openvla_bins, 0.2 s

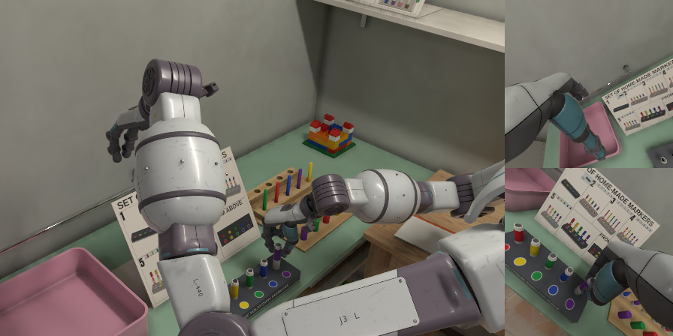R 69 221 1412, -5 83 55, -84 -34 43, 5, tips 21 39 153, 24 74 155, 9 55 78. L -224 -7 1074, -5 84 54, 77 38 -52, 119, tips 22 14 152, 30 -130 154, 6 -130 154. Base. Camera 1050, 6 -84 -54

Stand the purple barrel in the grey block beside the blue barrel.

127 137 134 128 128 128 0 128 128 128 128 128 128 128 128 128 128 128 128 128 128 128 255 128 128 128 128 128 128 128 128 128 128 128 128
